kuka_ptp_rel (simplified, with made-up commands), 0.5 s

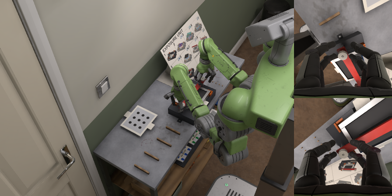R joints 14 -27 74 65 122 145 51, 440 -285 118, 0 0 -100, 53 85 0, 36, tips 18 -26 147, 18 26 147, -18 25 146, -18 -26 147. L joints -33 -5 70 41 131 133 -43, 464 -55 119, 0 -1 -100, 89 -45 0, 36, tips 19 26 147, 18 -26 147, -18 -25 146, -18 25 146. Torso joints 794. Base. Camera -134 942 1562, 41 -50 -76, -82 -56 -7

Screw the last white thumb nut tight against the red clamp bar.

R: PTP_REL {A1 2.67, A2 -2.97, A3 9.81, A4 -11.12, A5 5.87, A6 -8.06, A7 -60.47}
R: GRIP(35.9)
L: PTP_REL {A1 -1.70, A2 -0.22, A3 -8.92, A4 14.07, A5 -6.73, A6 8.98, A7 58.90}
L: GRIP(36.1)
